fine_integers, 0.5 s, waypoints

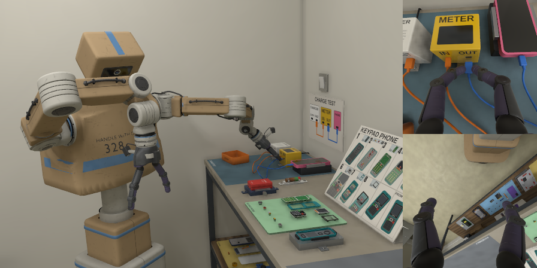R 369 -177 187, 0 0 -100, 0 100 0, 126, tips 0 -74 146, 0 74 147. L 304 777 48, 43 51 -74, 74 -67 -3, 10, tips 0 11 145, 0 -15 147. Base. Camera 1127 -938 581, -59 78 -21, 81 59 -5
36878,-17744,18691,-4,-31397,18,12610,0,-7441,14611,0,7366,14673,30377,77653,4833,-24421,-10686,-9264,986,0,1112,14538,0,-1534,14663,0,0,0

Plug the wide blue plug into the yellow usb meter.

36865,-17738,18698,-4,-31389,24,12610,0,-7436,14613,0,7360,14675,30632,78089,4750,-24404,-10673,-9272,33,0,-286,13938,0,766,13663,-11,3,-1
